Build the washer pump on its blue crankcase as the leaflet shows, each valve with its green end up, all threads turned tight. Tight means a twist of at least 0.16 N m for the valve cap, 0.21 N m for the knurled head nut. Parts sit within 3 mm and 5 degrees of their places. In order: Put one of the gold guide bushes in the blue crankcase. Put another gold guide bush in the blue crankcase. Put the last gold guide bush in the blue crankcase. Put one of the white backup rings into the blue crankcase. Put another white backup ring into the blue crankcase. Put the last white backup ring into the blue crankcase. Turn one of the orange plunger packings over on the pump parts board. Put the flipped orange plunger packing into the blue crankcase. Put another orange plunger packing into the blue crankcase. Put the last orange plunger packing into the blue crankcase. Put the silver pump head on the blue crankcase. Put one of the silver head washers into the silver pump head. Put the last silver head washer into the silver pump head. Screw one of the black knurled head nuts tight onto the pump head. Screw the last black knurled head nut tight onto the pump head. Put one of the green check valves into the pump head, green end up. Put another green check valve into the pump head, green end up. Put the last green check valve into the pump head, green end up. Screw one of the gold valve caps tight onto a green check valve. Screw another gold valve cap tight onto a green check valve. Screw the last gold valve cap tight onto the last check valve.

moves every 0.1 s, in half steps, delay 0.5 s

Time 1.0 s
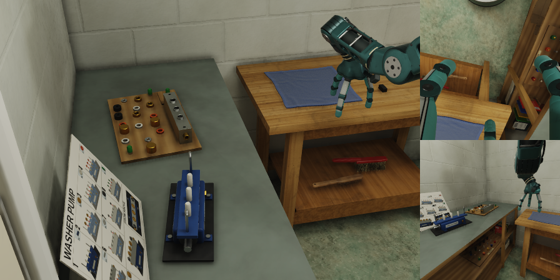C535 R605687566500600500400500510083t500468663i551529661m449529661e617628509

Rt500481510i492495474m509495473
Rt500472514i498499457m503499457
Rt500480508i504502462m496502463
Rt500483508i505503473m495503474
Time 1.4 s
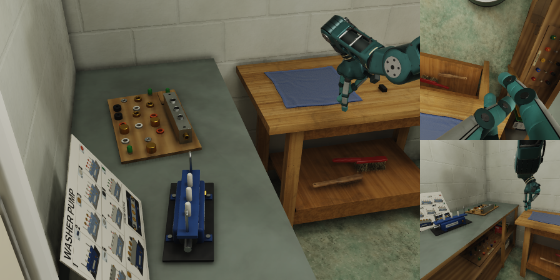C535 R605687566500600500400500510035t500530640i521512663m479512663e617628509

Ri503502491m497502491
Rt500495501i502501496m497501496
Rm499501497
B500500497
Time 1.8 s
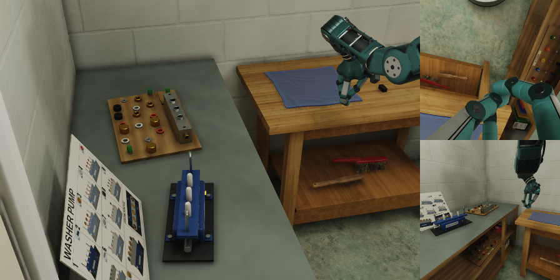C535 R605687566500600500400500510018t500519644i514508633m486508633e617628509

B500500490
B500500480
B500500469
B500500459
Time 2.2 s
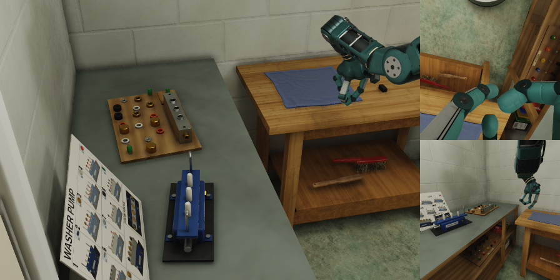C535 R605687566500600500400500510011t500502652i517510614m483510615e617628509

R503500500 B500500451
R503500500 B500500444
R503500500 B500500437
B500500431
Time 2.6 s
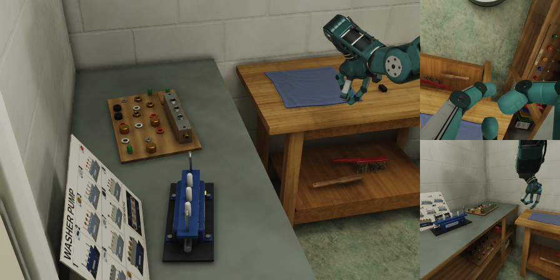C535 R610687568500600500401500514010t500500652i517510613m483510612e620628511

B500500426
B500500423
B500500421
B500500420
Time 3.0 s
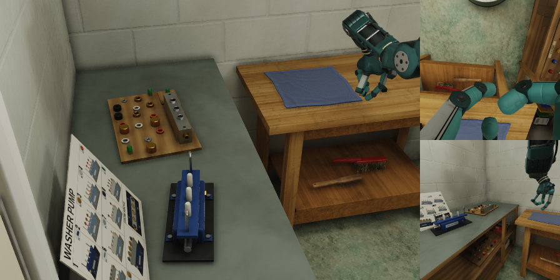C535 R628687575500600500404500529010t500500652i517510613m483510612e630628517

B500500419
B500500421
B500500425
B500500429
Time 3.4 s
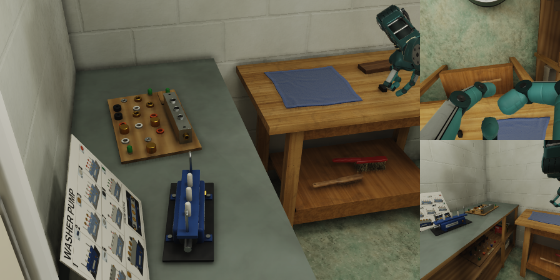C535 R656687580500600500413500550010t500500652i517510613m483510612e646628523

B500500435
B500500441
B500500449
B500500457
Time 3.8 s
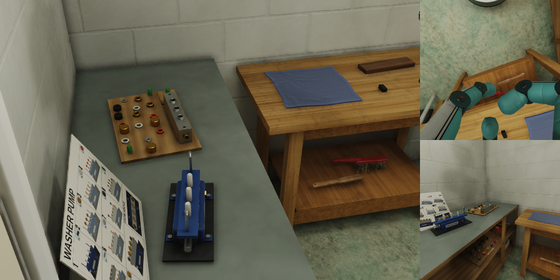C535 R686687578500600500428500569010t500500652i517510613m483510612e662628526

B500500466
R498500501 B500500475
B500500486
R497500502 B502500494
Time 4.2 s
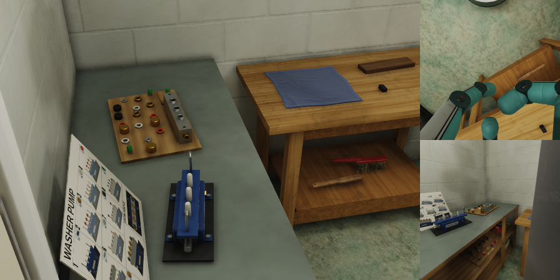C535 R710687571500600500442500582010t500500652i517510613m483510612e675628524

B510500494
B524500485
B538499475
R496502508 B549499467
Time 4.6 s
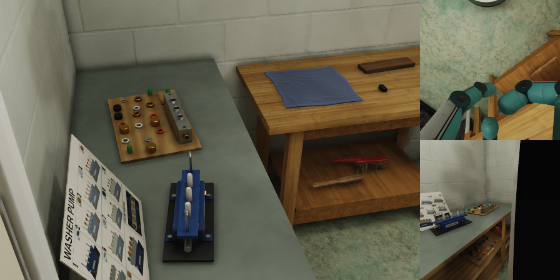C535 R720687566500600500450500587010t500500652i517510613m483510612e680628523

B556498464
B559498461
B557498463
B551498468
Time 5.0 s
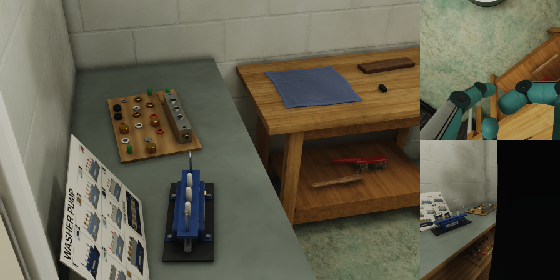C535 R721687569500600501453499588010t500500652i517510613m483510612e679628531

B540499474
B527499483
B513500492
B507500502
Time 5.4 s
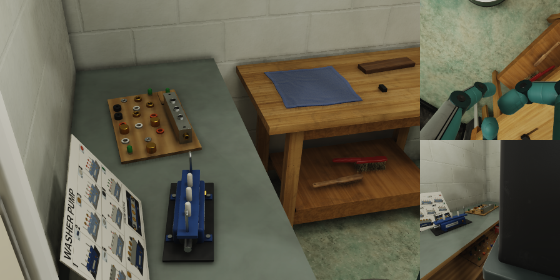C535 R722687586500600500463500593010t500500652i517510613m483510612e676628551

B512500513
B524500524
R495502509 B536501534
B546502544
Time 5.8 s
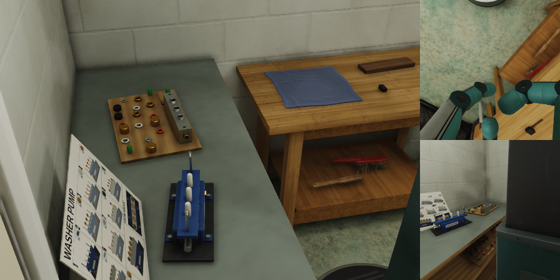C535 R724688596500600500470501595010t500500652i517510613m483510612e676628561

B554502550
B559503554
R498498497 B563503558
B565503560
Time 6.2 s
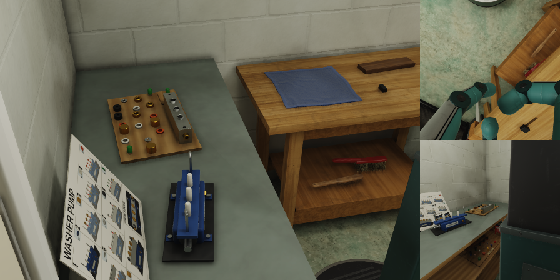C535 R715687607500600501464499593010t500500652i517510613m483510612e669628572

B566504560
B564504560
B560503554
B554503548
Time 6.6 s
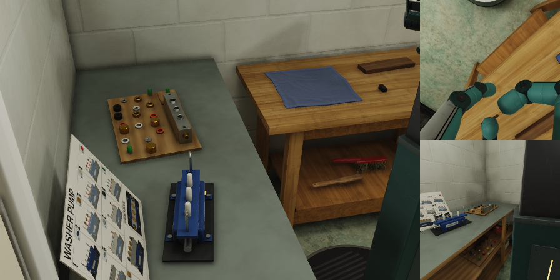C535 R690688638500600500451500587010t500500652i517510613m483510612e647628598

B546502542
B537502534
B527501524
B516501514
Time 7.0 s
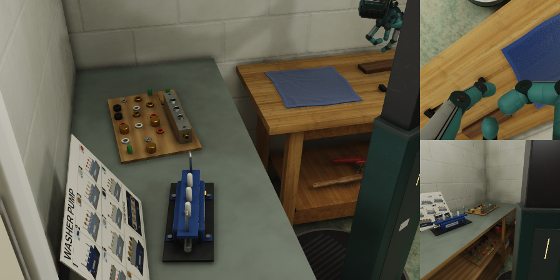C535 R653688670500600500436500577010t500500652i517510613m483510612e618628623

R506500498
hold
hold
R503498498
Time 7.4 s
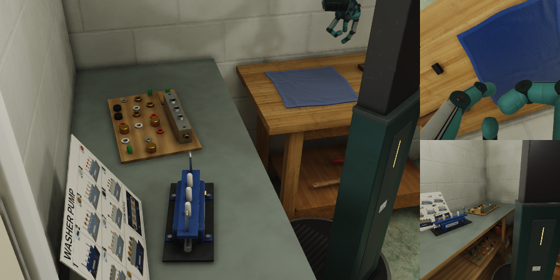C535 R625687687500600500427500569010t500500652i517510613m483510612e598628635

hold
hold
R498500501510500497500 B500500500
R500498497518500494500
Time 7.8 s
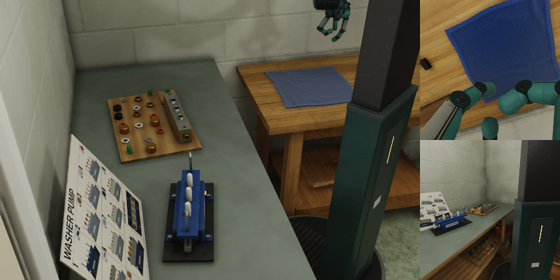C535 R622688689500600500427500568010t500500652i517510613m483510612e597628636

R497498492516498495500
R489498493515494496500
R477500493518488494500
R465500492519484492500
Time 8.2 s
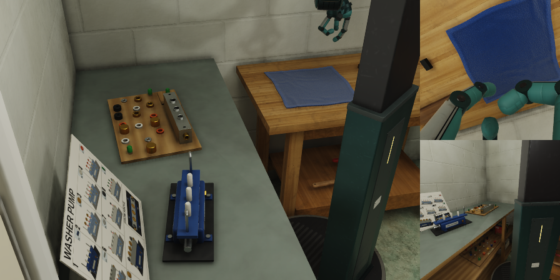C535 R622687689500600501427500568010t500500652i517510613m483510612e597629634

R452498487511476494500
R442496485499470498500
R435494482494466499500
R432494482492464499500
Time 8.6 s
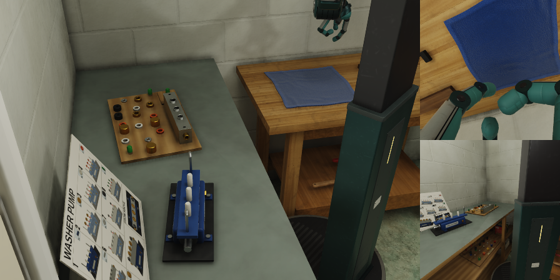C535 R621687688504599514424494565010t500500652i517510613m483510612e594636625

R430496482492462499500
R428496483492462499500
R428496483492464499500
R428496483492464499500
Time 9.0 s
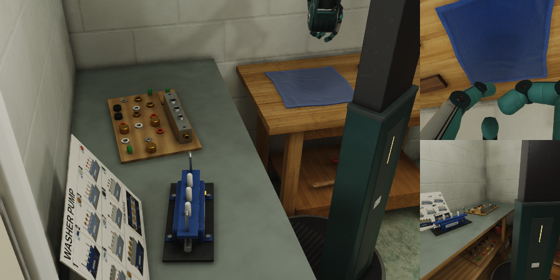C535 R610686686504598520413493549010t500500652i517510613m483510612e588641617

R430496482492462499500
R430494482494462499500
R428494483497462500500
R427496481498462501500
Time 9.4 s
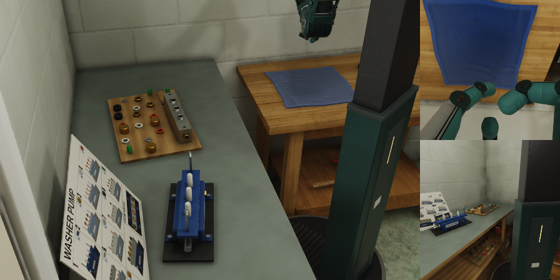C535 R594685682500599515403497523010t500500652i517510613m483510612e583643613

R427496481500462500500
R427494481500462500500
R428494480501464502500
R430496482503464500500
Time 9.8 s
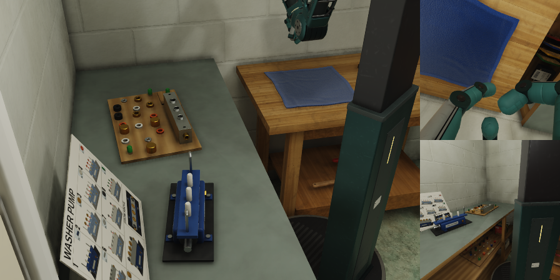C535 R579684678498600510400499495010t500500652i517510613m483510612e578644609

R428496483503462500500
R427494481502462499500
R427494481503462500500
R428494483501462502500
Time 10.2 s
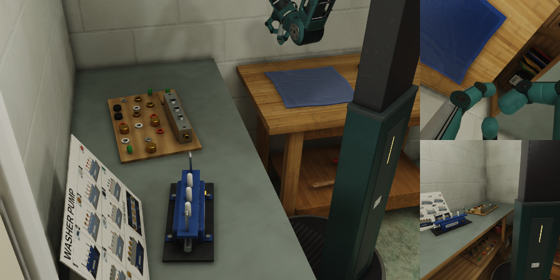C535 R562683674496600508406499467010t500500652i517510613m483510612e574645605

R428496480501462502500
R427494481503462500500
R428494483503462500500
R428496483503462500500
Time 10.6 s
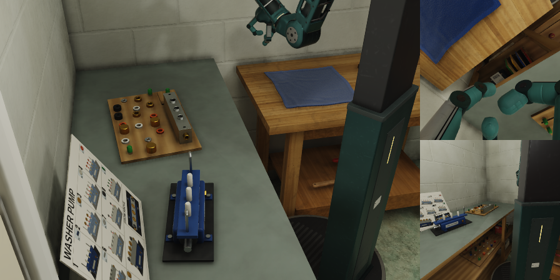C535 R544682669494599509421501439010t500500652i517510613m483510612e570645602

R428496480503462500500
R428494480503464500500
R427494481504464502500
R427496481506462501500
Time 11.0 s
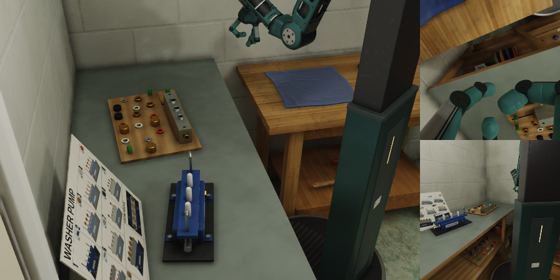C535 R530681666492599509439502421010t500500652i517510613m483510612e566645601

R427494481504462499500
R427494481503462500500
R430496482504462502500
R430494482506462501500
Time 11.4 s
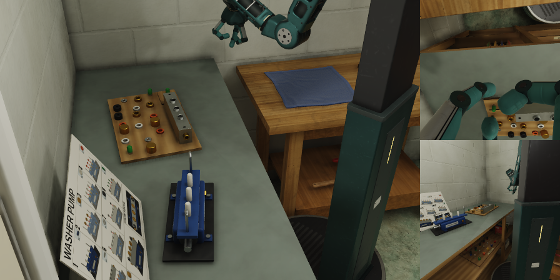C535 R514680662490599508464504407010t500500652i517510613m483510612e561643600

R428494480506462501500
R427494481506462501500
R428496483506464501500
R427494481506464501500
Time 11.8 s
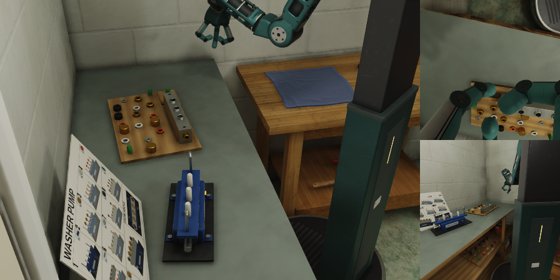C535 R498679657488599508492507401010t500500652i517510613m483510612e556641600

R427494481504462499500
R430496482506462501500
R430496482506462501500
R428496480506464501500
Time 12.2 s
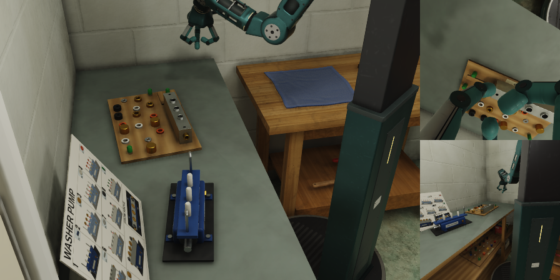C535 R482677653486599509520511403010t500500652i517510613m483510612e549638600

R428494483506464501500
R431498483506464501500
R440500486506468501500
R452502487504474502500
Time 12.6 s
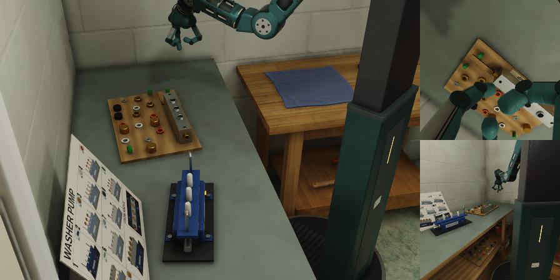C535 R465677649484598508550515415010t500500652i517510613m483510612e541634601

R467506490502482503500
R479508493501490502500
R490504497
R497500500500498500500
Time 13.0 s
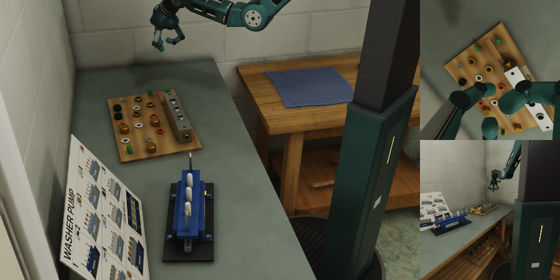C535 R450676645483598508571518431010t500500652i517510613m483510612e533627602

hold
hold
hold
hold
